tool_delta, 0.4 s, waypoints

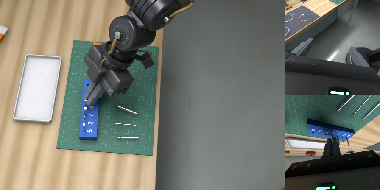R -73 963 510, -43 85 -29, 56 0 -83, 3. L 410 826 -110, -53 56 64, 83 20 51, 110. Camera 1015, 4 88 48, 100 -5 0

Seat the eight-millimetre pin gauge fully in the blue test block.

R501500499500500500508 L500500500
